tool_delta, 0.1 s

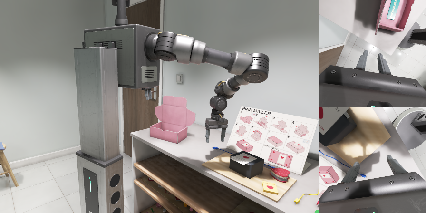R 315 416 1044, 0 100 0, -98 0 -21, 79. L -81 285 1593, 15 98 -9, -54 1 -84, 30. Base. Camera 542, 0 22 98, 100 -2 0

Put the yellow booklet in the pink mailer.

R553478499500500512500 L500500500 B500500500
